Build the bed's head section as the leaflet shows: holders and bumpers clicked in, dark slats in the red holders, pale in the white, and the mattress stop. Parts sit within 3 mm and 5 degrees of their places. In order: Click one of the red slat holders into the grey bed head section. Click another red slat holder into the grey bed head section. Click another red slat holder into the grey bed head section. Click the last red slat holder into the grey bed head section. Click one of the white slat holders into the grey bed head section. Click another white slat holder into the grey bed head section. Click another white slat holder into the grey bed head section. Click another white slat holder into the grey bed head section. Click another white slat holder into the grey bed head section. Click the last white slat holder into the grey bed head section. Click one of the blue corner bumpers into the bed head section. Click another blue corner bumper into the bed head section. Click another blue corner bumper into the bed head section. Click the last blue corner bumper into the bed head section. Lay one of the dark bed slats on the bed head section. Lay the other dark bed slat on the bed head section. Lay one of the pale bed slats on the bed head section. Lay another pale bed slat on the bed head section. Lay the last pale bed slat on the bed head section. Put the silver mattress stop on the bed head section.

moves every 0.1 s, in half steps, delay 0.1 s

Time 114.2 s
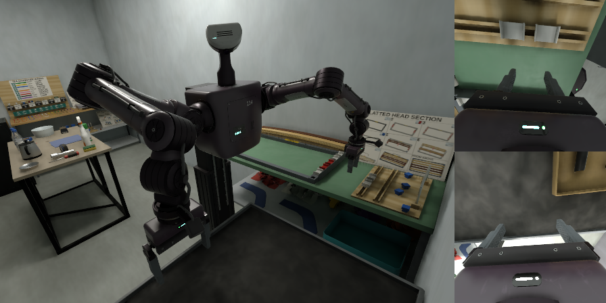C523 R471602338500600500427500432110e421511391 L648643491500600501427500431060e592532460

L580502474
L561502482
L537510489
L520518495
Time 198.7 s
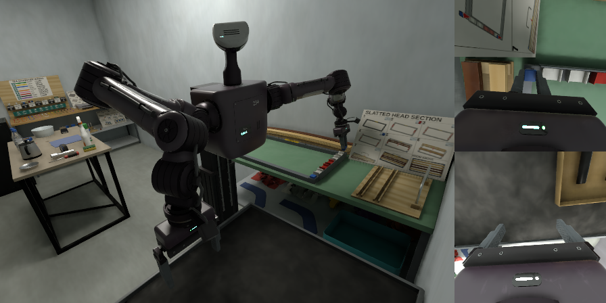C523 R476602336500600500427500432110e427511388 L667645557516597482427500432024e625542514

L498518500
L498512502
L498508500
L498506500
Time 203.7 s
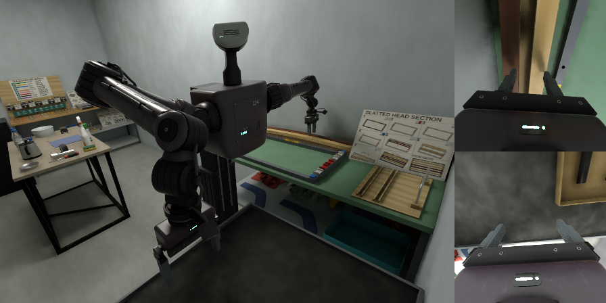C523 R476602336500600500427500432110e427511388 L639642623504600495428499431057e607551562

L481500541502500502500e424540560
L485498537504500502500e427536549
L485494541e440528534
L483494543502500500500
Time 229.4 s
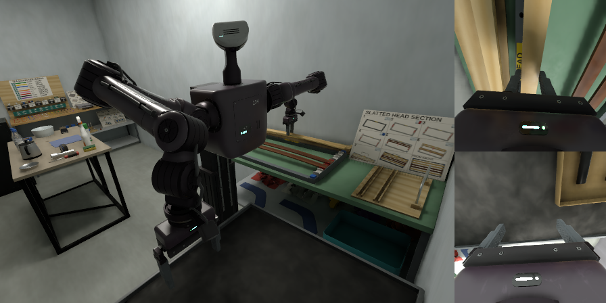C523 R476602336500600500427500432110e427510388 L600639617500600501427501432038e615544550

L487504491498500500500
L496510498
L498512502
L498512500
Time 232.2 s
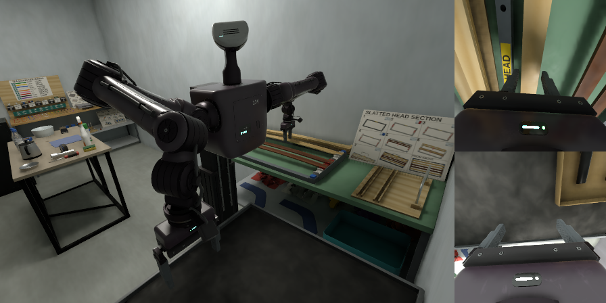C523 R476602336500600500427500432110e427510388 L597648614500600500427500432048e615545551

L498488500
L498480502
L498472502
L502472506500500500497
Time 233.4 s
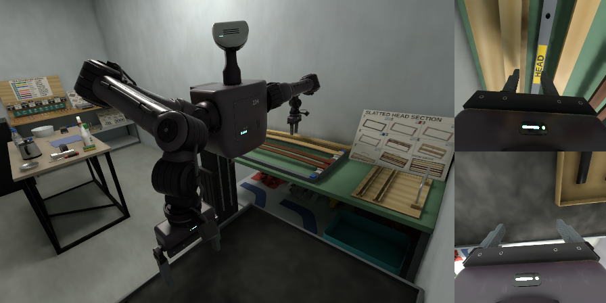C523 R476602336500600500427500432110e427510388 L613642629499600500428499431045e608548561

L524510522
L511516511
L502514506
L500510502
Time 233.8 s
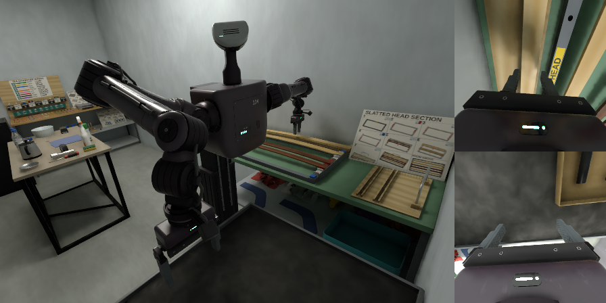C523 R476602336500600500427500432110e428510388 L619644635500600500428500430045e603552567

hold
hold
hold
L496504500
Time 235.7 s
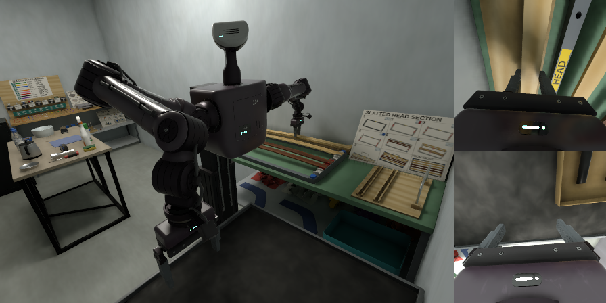C523 R476602336500600500427500432110e428510388 L619649635500600500428500430038e601553568

L496462498
L492450495
L481456483
L466470472
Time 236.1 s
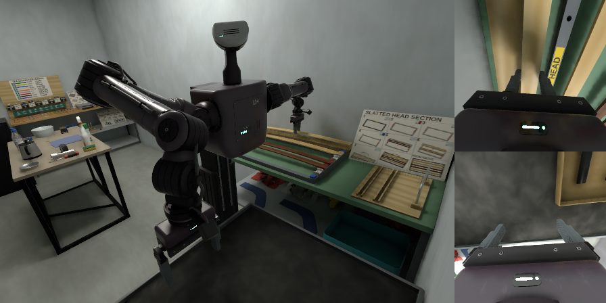C523 R477602336500600500427500432110e428510388 L618641634501600500428501430038e604551566

L451486457
L438494444500502502500
L427498431
L418498424
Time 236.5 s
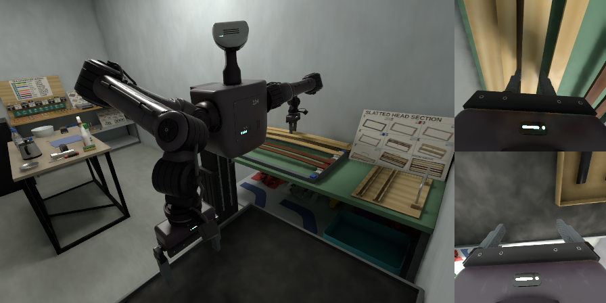C523 R477602336500600500427500432110e428510388 L607639624500600501427501431038e612546556

L416498426
L423498431
L438498444
L453500459500500500500
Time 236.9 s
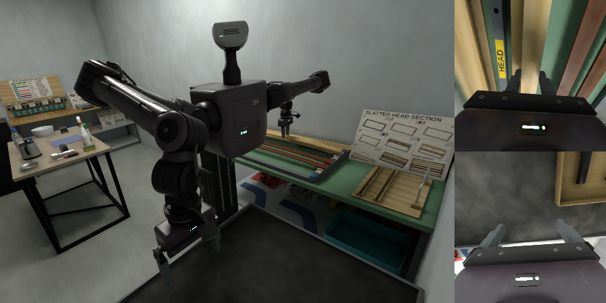C523 R476602336500600500427500432110e427510388 L590639608500600501427501431038e617543546

L470500474
L483500487
L492506497
L496512500
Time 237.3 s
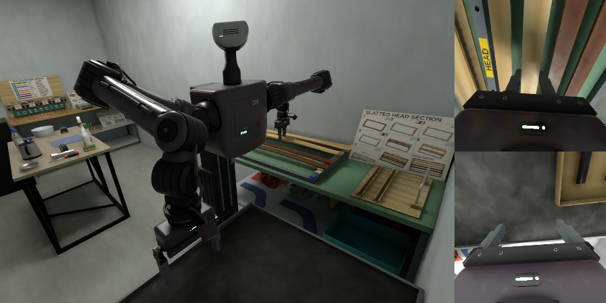C523 R476602336500600500427500432110e427510388 L584639603500600501427501431038e618542544

L500512500498500500500
L500510500
hold
hold
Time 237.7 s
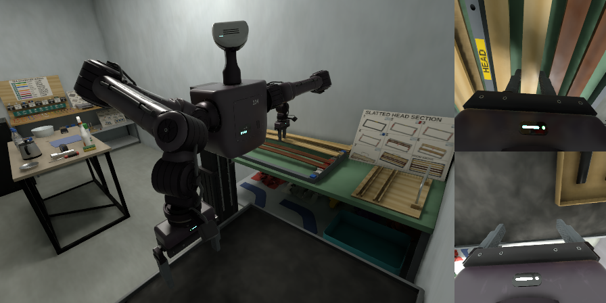C523 R476602336500600500427500432110e427510388 L584642603500600500427500431038e618543545

hold
L498502502
L496506502
L496508500
L498508500
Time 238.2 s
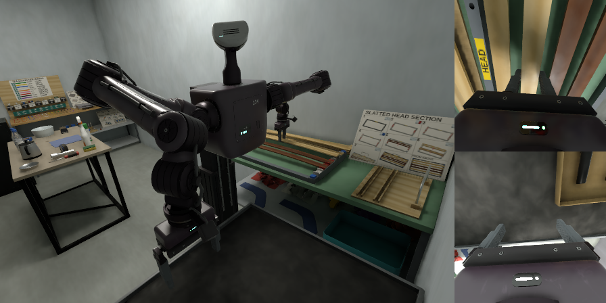C523 R476602336500600500427500432110e427510388 L584643603500600500427500431038e618543546

L500510500
L498510500
L498508500
L498506502
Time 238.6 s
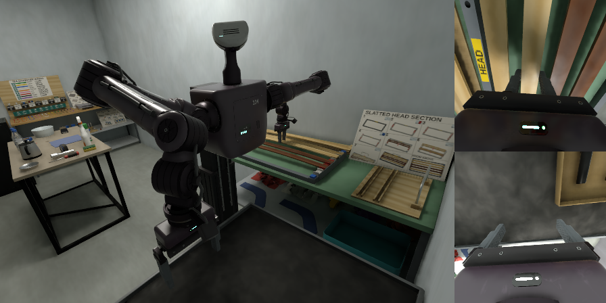C523 R476602336500600500427500432110e427510388 L584645603500600500427500431038e617543546

L498508502
L498508500
L498508500
hold
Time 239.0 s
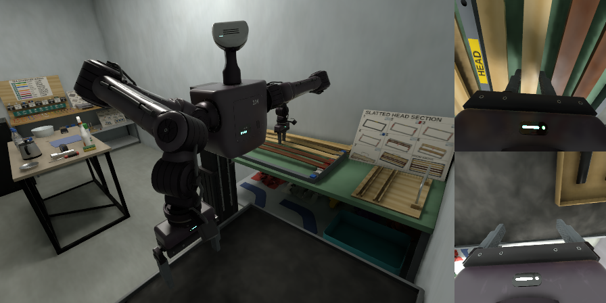C523 R476602336500600500427500432110e427510388 L584647603500600500427500432038e617543547

hold
hold
L498502502500500500510
hold
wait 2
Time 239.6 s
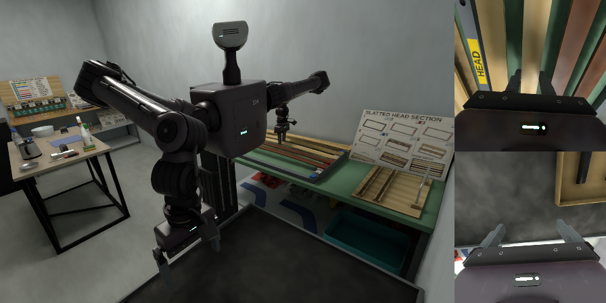C523 R476602335500600500427500432110e427510388 L584648603500600500427500432038e617544547

hold
hold
L500494500
L500484500
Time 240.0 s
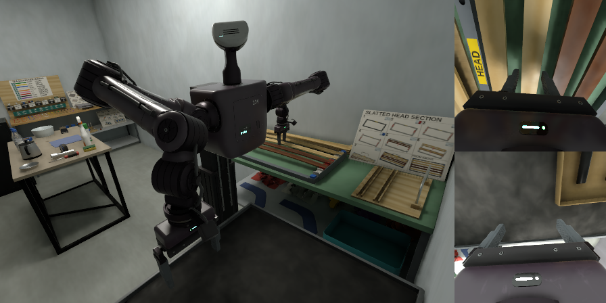C523 R476602336500600500427500432110e427510388 L584648603500600500427500432048e617544547

L498476500
L500472502
L509476509500500500497
L520488521
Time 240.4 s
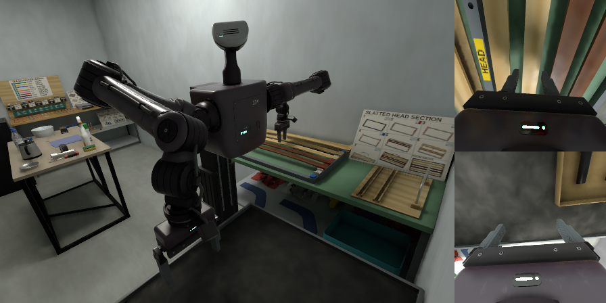C523 R476602336500600500427500432110e427510388 L585643603500600501427500431048e618543546

L535496536
L550500551
L565500564
L576500575500498498500
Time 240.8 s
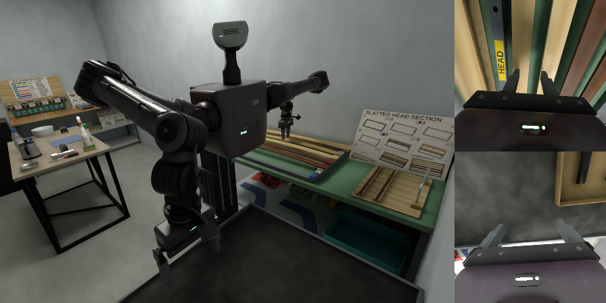C523 R476602336500600500427500432110e427510388 L594642612500600500427500431045e617543548

L580500578
L578500575
L567500565
L552506550
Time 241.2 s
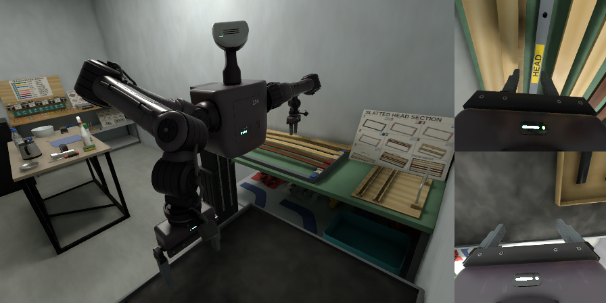C523 R476602336500600500427500432110e427510388 L612642628500600500428500431045e610547558

L534514534
L518522521
L507522510
L502516504
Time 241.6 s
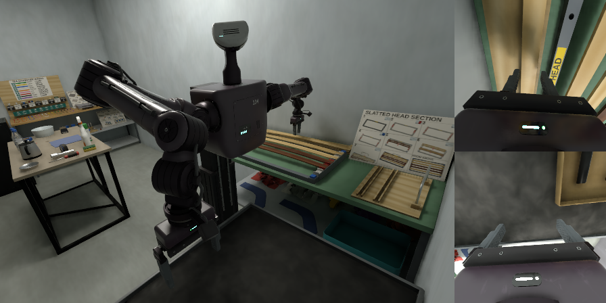C523 R476602336500600500427500432110e428510388 L619646635500600500428500431045e603552567

L500508502500498500500
L498502500
hold
hold
L498506500
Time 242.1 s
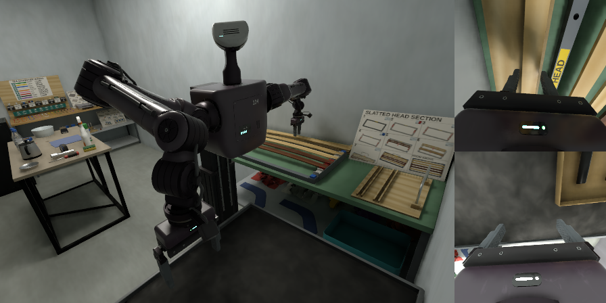C523 R476602336500600500427500432110e428510388 L619648635500600500428500430045e601553568

L498512500
L496514500
L496512500500502500460
L498508500500502500460
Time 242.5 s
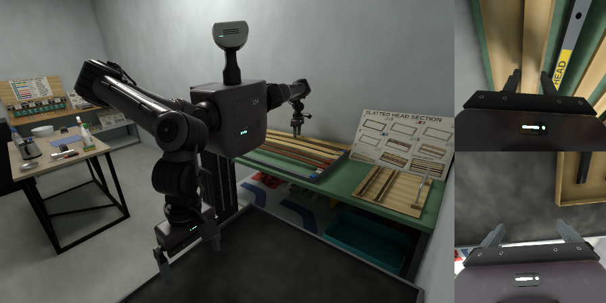C523 R476602336500600500427500432110e428510388 L619650635500600500428500430045e601554569

L500504500500500500460
hold
L496498500500500498461
hold
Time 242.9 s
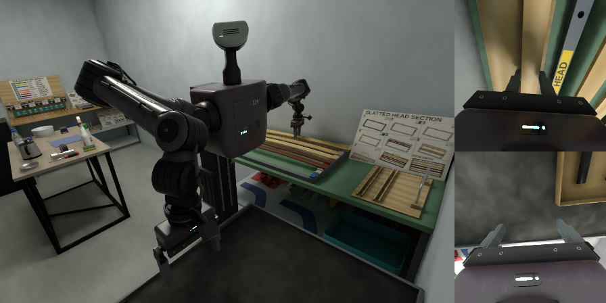C523 R476602336500600500427500432110e428510388 L619652635500600500428500431037e600555569

L498498500500500500500
hold
hold
hold
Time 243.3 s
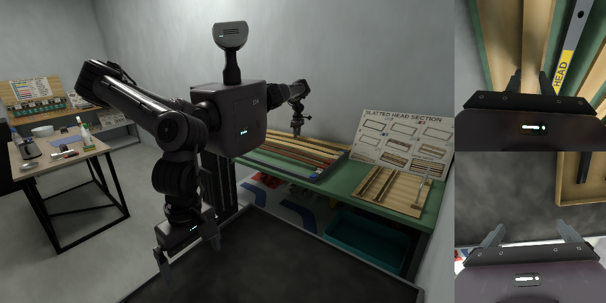C523 R476602336500600500427500432110e428510388 L619652635500600500428500431038e600555569

hold
L498488500
L498474500
L494456498
L487444493
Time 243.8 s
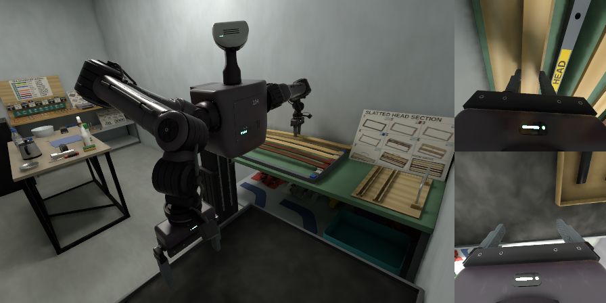C523 R477602336500600500427500432110e428510388 L619648635500600500428500431038e601554568

L474450480
L459464465
L442482448
L427494433
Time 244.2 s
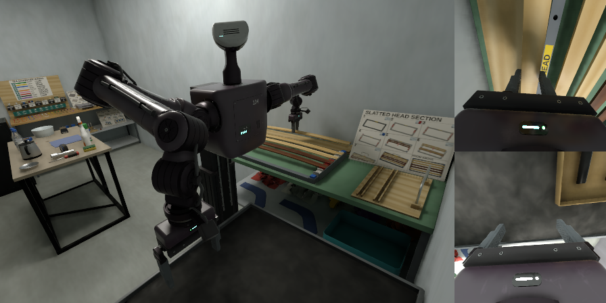C523 R477602336500600500427500432110e428510388 L611639628501600500428501431038e610547558

L416498422
L408498418
L406498417
L406500415498500500500
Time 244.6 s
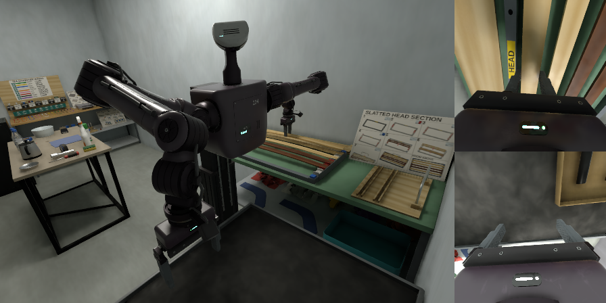C523 R477602336500600500427500432110e427510388 L594639612501600501428501431038e616544549

L408500414
L408500414500500502500
L406500415
L406500417498500500500
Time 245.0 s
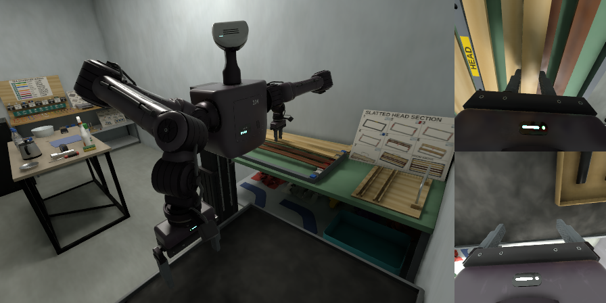C523 R476602336500600500427500432110e427510388 L574639593500600501427501432038e619543543

L410500418
L416500424
L429500437
L446498452
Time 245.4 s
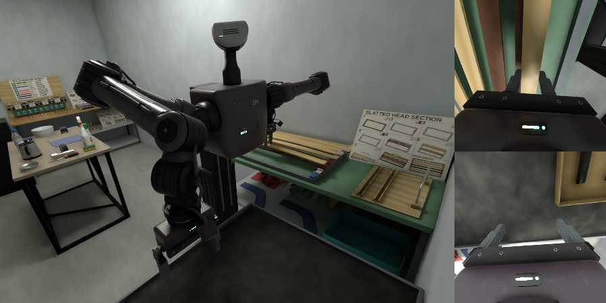C523 R476602336500600500427500432110e427510388 L555639575501600501427501432038e617544547

L466498468
L481502483
L490508495
L496512500
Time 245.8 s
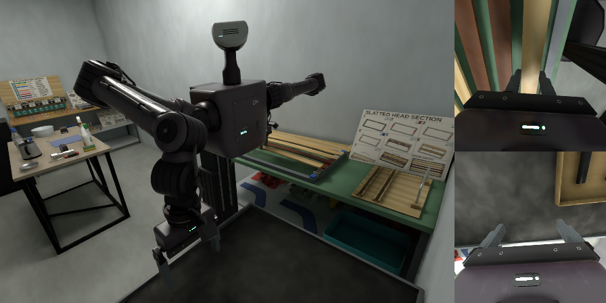C523 R476602335500600500427500432110e427510388 L548639569500600500427500432038e614546552

L498512502
L500510502
L500506502
hold
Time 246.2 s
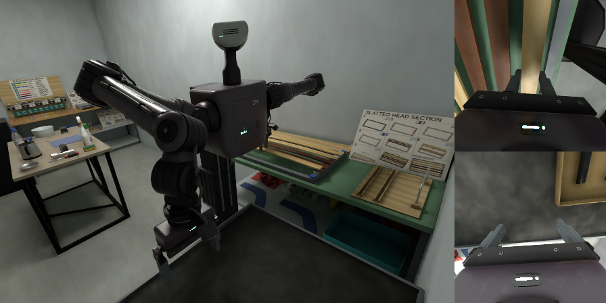C523 R476602336500600500427500432110e428510388 L548642569500600500427500432038e614546553

L498500500500502500500
hold
hold
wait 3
L500500504
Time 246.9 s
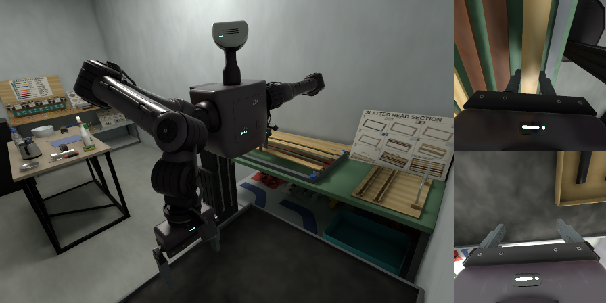C523 R476602336500600500427500432110e428510388 L548642569500600500426500432038e614546553

hold
hold
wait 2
L500498502498498498500
L500500502
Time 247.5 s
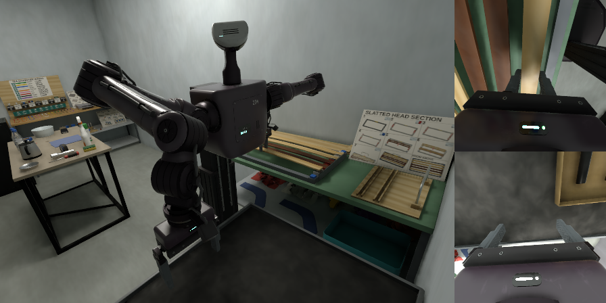C523 R476602335500600500427500432110e427510388 L548642569500600500427500432038e614546553

L500506502
L500510500
L498510500
L496510500
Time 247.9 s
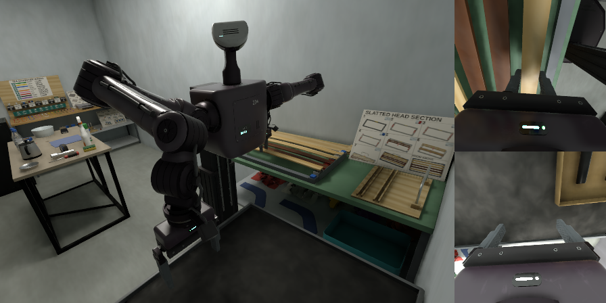C523 R476602336500600500427500432110e427510388 L548644569501600499427500432038e613547555

L496510500
L498510500
L500508500502500502500
L500508502
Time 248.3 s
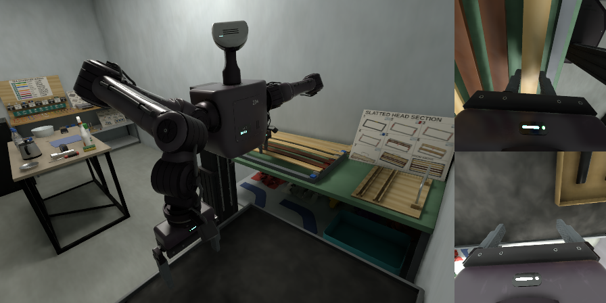C523 R476602336500600500427500432110e427510388 L548646569501600499427500432038e612547555

L500508502
L498506502
L498502502500498500500
L498500502500500500500
hold
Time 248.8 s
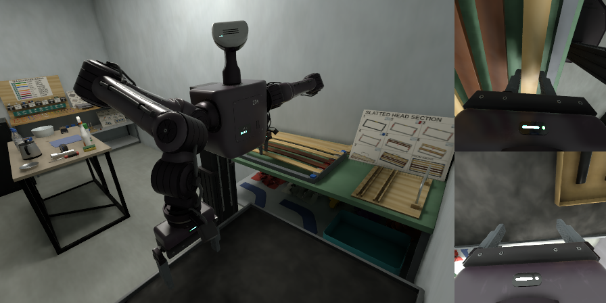C523 R476602335500600500427500432110e427510388 L548648569500600500427500432038e612547555

hold
hold
hold
hold
L500500502500498500510
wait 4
L498500500
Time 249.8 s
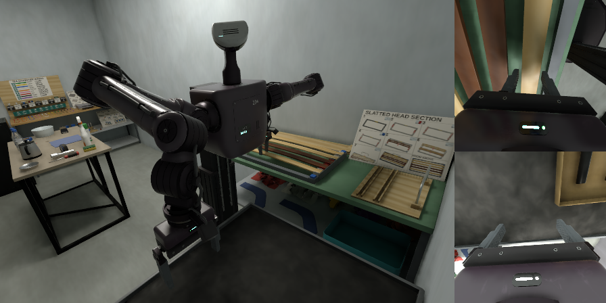C523 R476602336500600500427500432110e427510388 L548648569500600500427500431048e613547555

L498496500
L498488502
L500478502
L500476500
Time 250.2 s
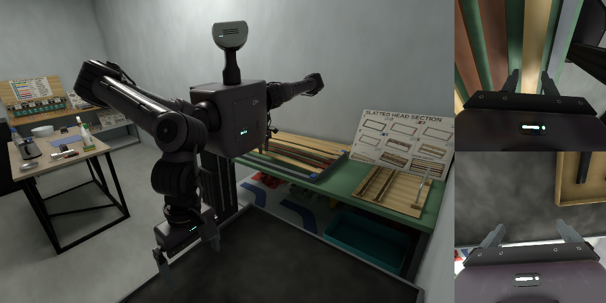C523 R476602336500600500427500432110e428510388 L548646569500600500427500431048e613546555

L506480500500498500482
L524490500498494500500
L544498497498490500500
L570500493498484500500
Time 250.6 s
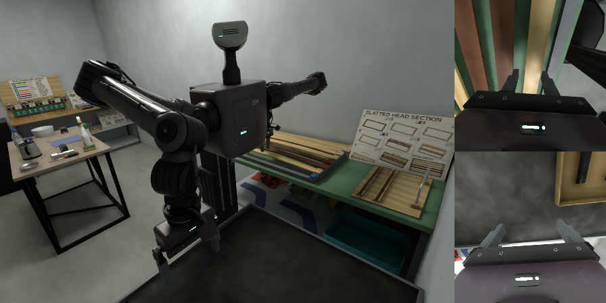C523 R476602336500600500427500432110e428510388 L554642568500600499430500428036e617544547

L591500489498480500500
L609498484498476498500
L619496479496472498500
L620492473496472500500
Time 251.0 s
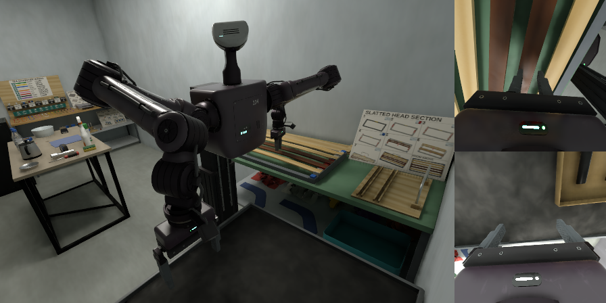C523 R476602335500600500427500432110e428510388 L574642565500600498442498418030e622537531

L620488469496472500500
L620484465496470500500
L620482461496470498500
L617478455498472498500
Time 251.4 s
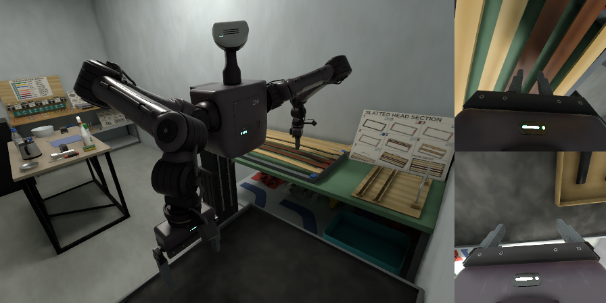C523 R476602335500600500427500432110e427510388 L601639558501600495462495408030e621526509

L615478450496472500500
L612476446496470500500
L610476440496470498500
L606476434496472498500
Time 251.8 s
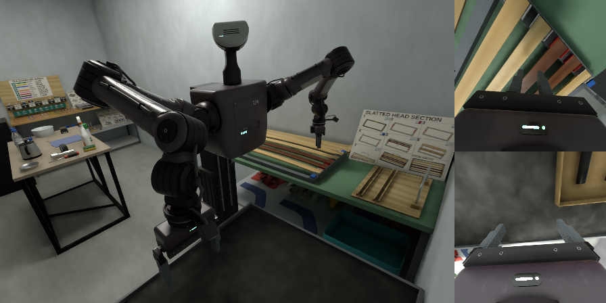C523 R476602335500600500427500432110e427510388 L627634546502600493483493402030e616518497

L601476431496472500500
L599478427496472500500e481476487
L596480419496470498500e483478493
L592482415496470498500e489486493
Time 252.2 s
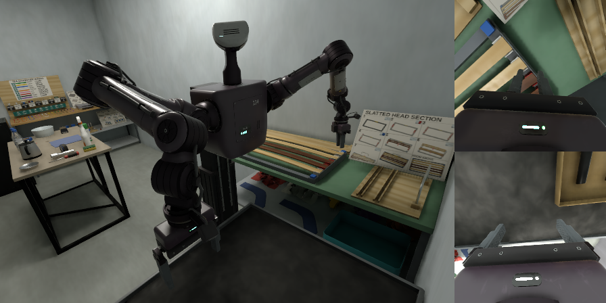C523 R476602335500600500427500432110e427510388 L650629529504599490505490401030e611512492

L588486411496472500500e496496494
L584490408496472500500e500504496
L579494404496472498500e504510496
L575496400496472498500e510516495
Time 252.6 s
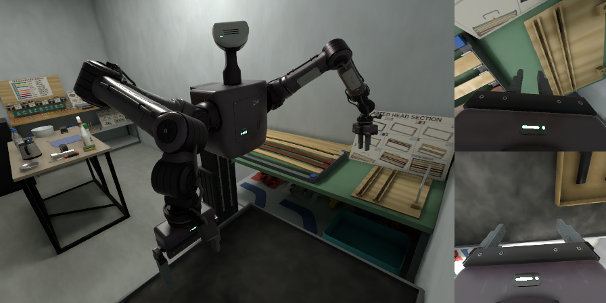C523 R476602335500600500427500432110e427510388 L669627508506599489526488404030e610510491

L571496399496470498500e513528481
L567498395496470498500e513546463
L562498391496472500500e511560455
L556498390496472500500e513568461
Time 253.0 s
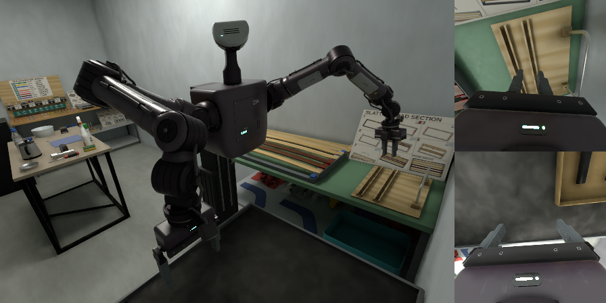C523 R476602335500600500427500432110e427510388 L685627485509599488547485413030e612516487

L550498390496472498500e514566471
L543500401496474498500e517568485
L536500413496478500500e520570501
L525500434496484500500e519560509
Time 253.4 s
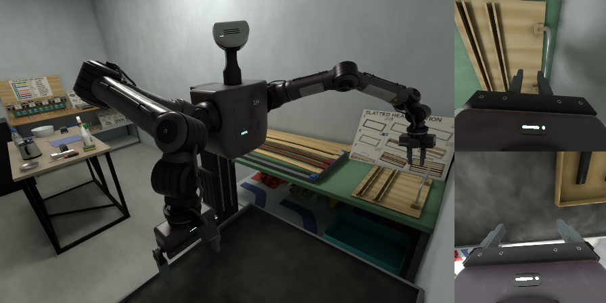C523 R476602335500600500427500432110e427510388 L696627461511599488563484424030e615531480

L517498457498488498500e513544509
L509500479e511534509
L502502494498498500500e510524505
L498506500e508520505
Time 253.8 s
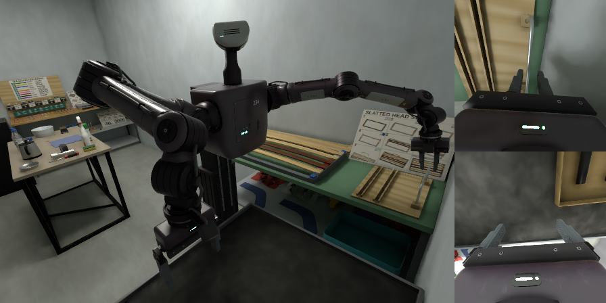C523 R476602335500600500427500432110e427510388 L700627452512599488569483429030e618540482

L496510502e506520504
Le504514504
hold
hold
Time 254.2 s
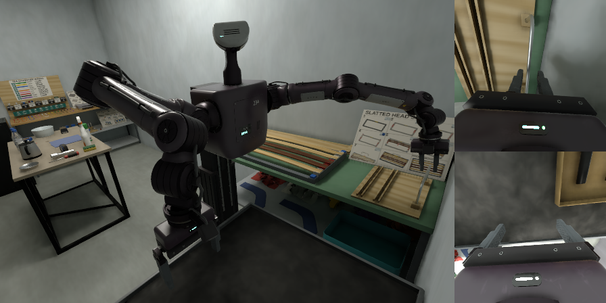C523 R476602335500600500427500432110e427510388 L700629452512598488569483430030e619543482

hold
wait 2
L494498502
hold
hold
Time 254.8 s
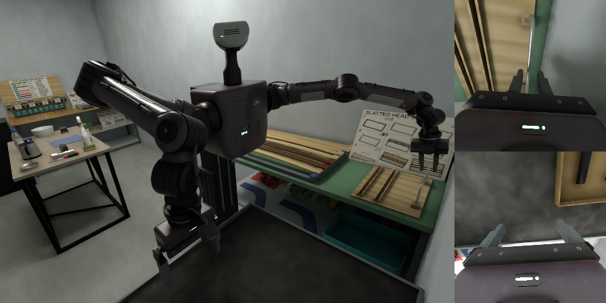C523 R476602335500600500427500432110e427510388 L700628452512598487569483430030e618542482

hold
L494510498
L490520495e502524494
L490526497e502528496
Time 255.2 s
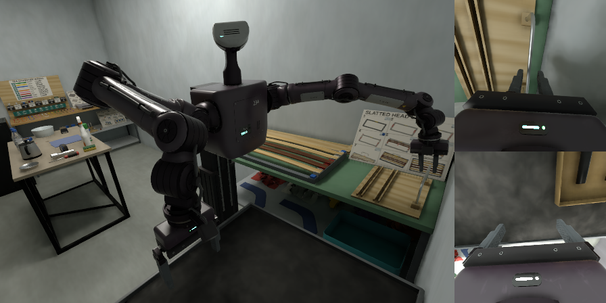C523 R476602335500600500427500432110e427510388 L699630451512598487569483429030e618543482

L494526500500498500470e504526502
L496516502e504518506
L496506504e504510504
Le504510504
